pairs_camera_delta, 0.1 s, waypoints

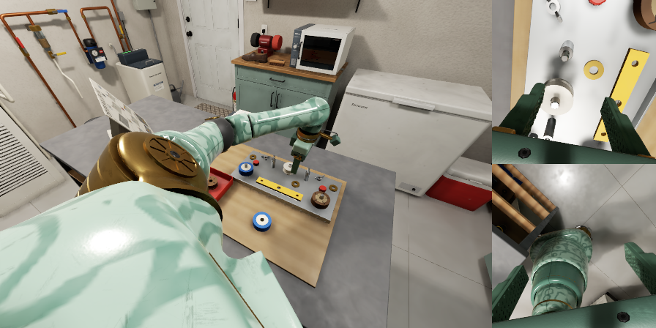R 368 367 208, 0 74 67, 44 61 -66, 110. L 187 1 709, -5 71 70, -51 58 -63, 65. Base. Head 64 42. Camera 575, 0 -74 -68

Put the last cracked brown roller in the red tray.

R: position x=+1 y=+0 z=+0 | L: position x=+50 y=+61 z=-66 rotation rx=-2.0 ry=+1.6 rz=-1.7 grip=+5 | base forward=+0 left=+0 turn_left=+0.0 | head pan=-0.5 tilt=-0.1
